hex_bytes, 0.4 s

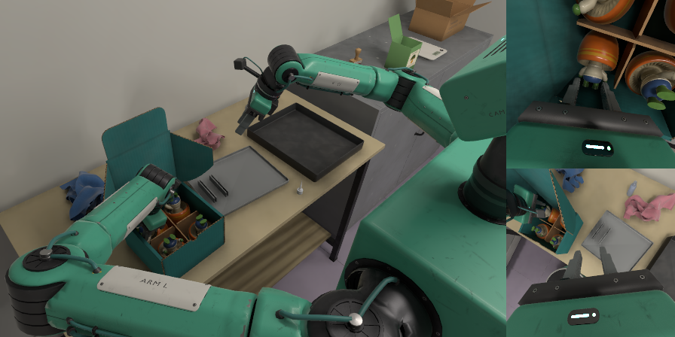R -5 597 823, -47 88 3, 11 3 99, 35. L -269 815 627, -33 94 5, 66 27 -70, 41. Base. Camera 906, 3 68 74, 100 -4 0

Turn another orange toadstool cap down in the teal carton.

800800800800800800ADC802805822800800800A02800800800
